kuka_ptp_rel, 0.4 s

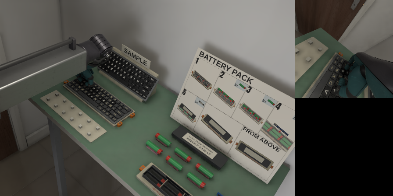R joints -5 86 294 27 -83 -85, 807 138 14, -1 -17 -99, 5 98 -17, 13, tips 17 26 104, 17 71 106, 6 37 86, -8 31 78, -18 32 70. Torso joints 649. Base. Camera 216 -596 811, 61 42 -67, 66 -74 12

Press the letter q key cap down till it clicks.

PTP_REL {A1 0.75, A2 1.99, A3 -33.4, A4 2.64, A5 4.64, A6 3.10}
GRIP(36.8)
SET_thumb({thumb_x -1.9, thumb_y -14.1, thumb_z 10.6})
SET_index({index_x -0.8, index_y 9.9, index_z 10.8})
